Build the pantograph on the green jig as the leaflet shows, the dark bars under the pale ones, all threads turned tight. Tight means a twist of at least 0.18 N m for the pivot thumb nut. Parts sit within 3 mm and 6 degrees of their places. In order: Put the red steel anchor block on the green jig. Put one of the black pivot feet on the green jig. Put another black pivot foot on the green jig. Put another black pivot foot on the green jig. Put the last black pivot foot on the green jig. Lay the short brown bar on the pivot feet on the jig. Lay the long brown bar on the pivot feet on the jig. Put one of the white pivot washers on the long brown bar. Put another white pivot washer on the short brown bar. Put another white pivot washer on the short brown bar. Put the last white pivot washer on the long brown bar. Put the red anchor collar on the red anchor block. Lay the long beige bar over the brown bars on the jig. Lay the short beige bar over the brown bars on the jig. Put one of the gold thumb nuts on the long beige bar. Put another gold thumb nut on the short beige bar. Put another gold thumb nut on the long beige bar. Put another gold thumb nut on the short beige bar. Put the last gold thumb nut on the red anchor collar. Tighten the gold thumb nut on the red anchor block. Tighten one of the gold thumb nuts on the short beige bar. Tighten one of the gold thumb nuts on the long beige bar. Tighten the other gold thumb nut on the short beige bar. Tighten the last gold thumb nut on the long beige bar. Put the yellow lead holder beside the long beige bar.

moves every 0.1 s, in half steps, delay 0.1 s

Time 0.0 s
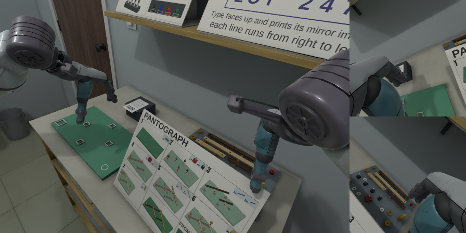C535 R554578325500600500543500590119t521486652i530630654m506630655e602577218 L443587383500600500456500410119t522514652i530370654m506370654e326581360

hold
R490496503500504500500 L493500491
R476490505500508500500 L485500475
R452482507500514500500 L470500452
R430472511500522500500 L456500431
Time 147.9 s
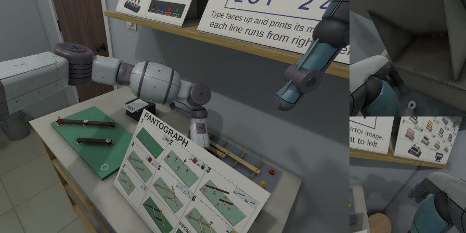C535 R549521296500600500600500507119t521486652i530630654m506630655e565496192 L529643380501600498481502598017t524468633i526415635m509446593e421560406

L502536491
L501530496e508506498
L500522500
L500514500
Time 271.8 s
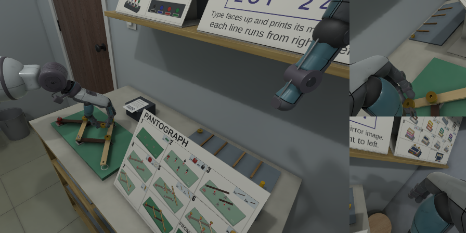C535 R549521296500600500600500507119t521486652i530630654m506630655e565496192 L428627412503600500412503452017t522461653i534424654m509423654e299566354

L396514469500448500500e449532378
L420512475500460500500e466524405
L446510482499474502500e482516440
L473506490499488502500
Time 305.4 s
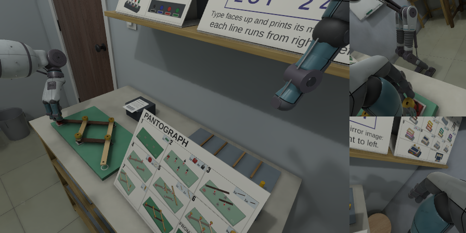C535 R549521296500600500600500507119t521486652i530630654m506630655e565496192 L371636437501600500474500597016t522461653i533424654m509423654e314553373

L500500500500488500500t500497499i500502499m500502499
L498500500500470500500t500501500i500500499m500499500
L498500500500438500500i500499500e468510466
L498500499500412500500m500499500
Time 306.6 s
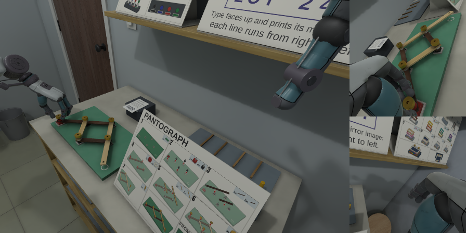C535 R549521296500600499600500507119t521486652i530630654m506630655e565495192 L371636436499600499402499481026t522465653i534419654m509418654e291551343

L501498498503432497500
L501498498504442499500
L504496499504452499500
L501500498502456500500e509442502
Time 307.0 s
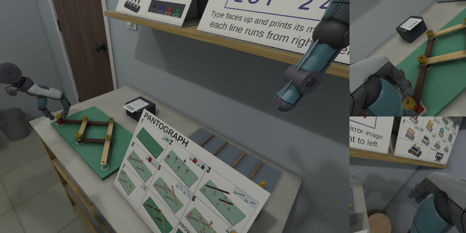C535 R549521296500600499600500507119t521486652i530630654m506630655e565496192 L371636436500600499420499440027t521466653i534418654m509418654e289537337

L501502498502456500500e504472499
L502500500502456500500
L502500500502454500500
L500500500502448500500e486552483
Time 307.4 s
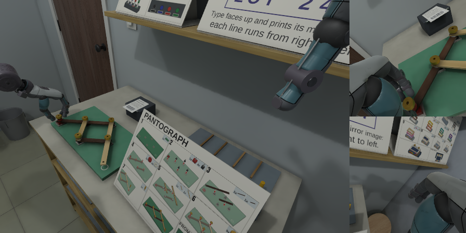C535 R549521296500600500600500507119t521486652i530630654m506630655e565496192 L371636436500600499447500416027t521466653i534418654m509418654e290529337

L502500500500446500500
L502498500500440502500e494564499
L502500500500426502500
L502500501500410502500
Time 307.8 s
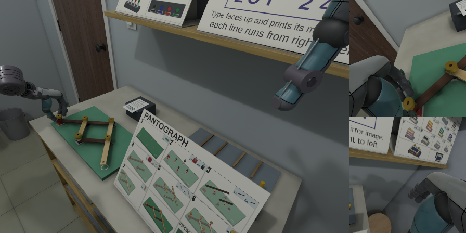C535 R549521296500600500600500507119t521486652i530630654m506630655e565496192 L371636435501600499482499402027t521466653i534418654m509418654e288540335

L504500501500402502500e529546565
L504498501501408504500
L502500501501442504500
L502500500499476504500
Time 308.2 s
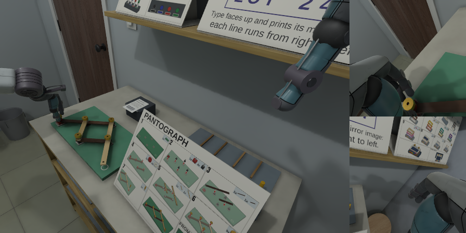C535 R549521296500600499600500507119t521486652i530630654m506630655e565496192 L372636436503600500545499411027t521466653i534418654m509418654e292549345

hold
hold
hold
hold
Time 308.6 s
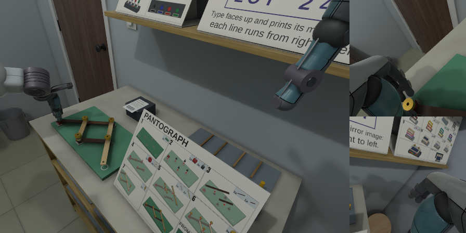C535 R549521296500600500600500507119t521486652i530630654m506630655e565496192 L372635436501600500555500416027t521466653i534418654m509418654e294550348

L500502500
hold
hold
Lt500501500
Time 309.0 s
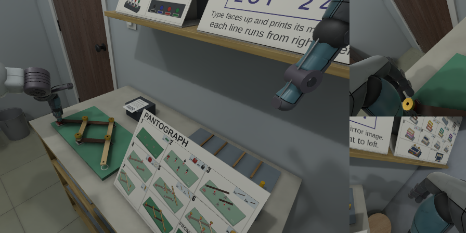C535 R549521296500600499600500507119t521486652i530630654m506630655e565496192 L372636436501600500555500416027t521466653i534418654m509418654e295550348

L500502500t500497500i500503500m500504500
Li500504500m500505500
Lt500496500i500504500m500505500
Li500504500m500503500
Lt500500501m499500500
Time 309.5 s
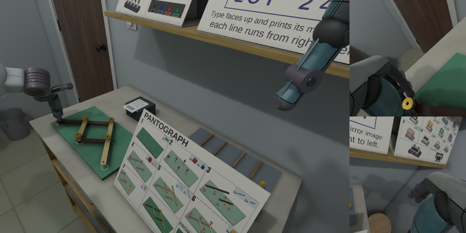C535 R549521296500600500600500507119t521486652i530630654m506630655e565496192 L372636436501600500555500416021t522463653i534422654m509422654e295550349

Lt500498499i499501499m500502499
Lt500494498i499502499m500503498
Lt501492498i499503499m500504498
L500500500500528500500e486498475
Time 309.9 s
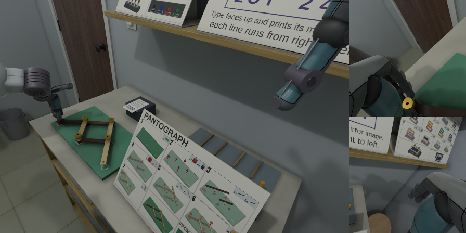C535 R549521296500600500600500507119t521486652i530630654m506630655e565496192 L372636436501600500555500416018t522462652i533423654m509423654e295550349

L500500500500568500500m500504499
L497500497500594500500t500492498i500504499e462470425
L495500497500596498500t500491498i500505499m500505499
L498500499500588498500t500489497i499506498m499506498e484452457
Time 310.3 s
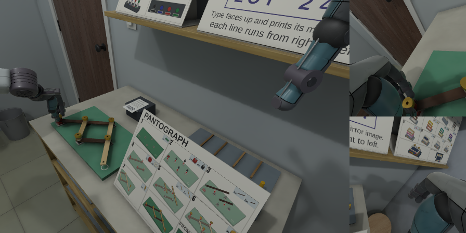C535 R549521296500600500600500507119t521486652i530630654m506630655e565496192 L372636435499600499510499400017t522461653i534423654m509424654e290546340

L498500500501574498500
L500500502501560496500
L498500500499554496500e512436509
L498500500500552498500
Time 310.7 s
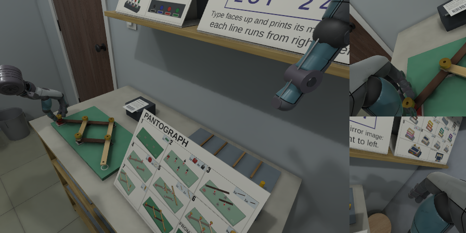C535 R549521296500600500600500507119t521486652i530630654m506630655e565496192 L371636435500600500461500408016t522461653i533424654m508424654e289535335

L498500500500548498500e519450522
L499500502500542498500e507488511
L499500502500540498500e491536496
L499500502500540498500
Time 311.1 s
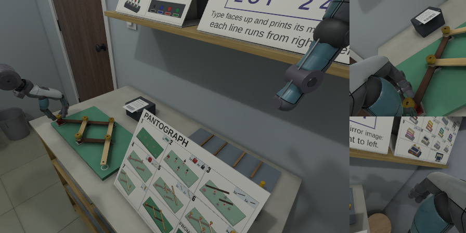C535 R549521296500600499600500507119t521486652i530630654m506630655e565496192 L371636436500600500434500425016t522461653i533423654m508424654e292526338

L498500500500540498500
L500500500498548500500t499490497
L500500502498562500500
L500500502498572499500e508582525
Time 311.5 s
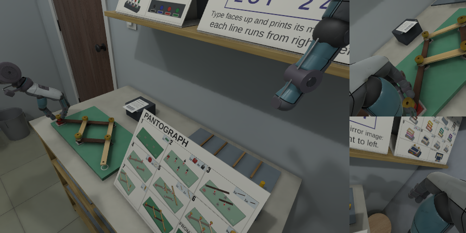C535 R549521296500600500600500507119t521486652i530630654m506630655e565496192 L371636436500600501413500450016t522461652i533423654m508424654e289539337

L500500502498584499500
L500500502498596500500
L503500503498606500500
L503500503498608500500e562516599
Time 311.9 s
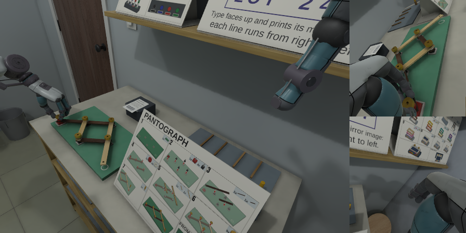C535 R549521296500600500600500507119t521486652i530630654m506630655e565496192 L371636436501600501400501509016t522461652i533423654m508424654e293552345

L503500503499610502500
L500500502499610502500
L500498502499610502500t498490497
L502500501497608505500
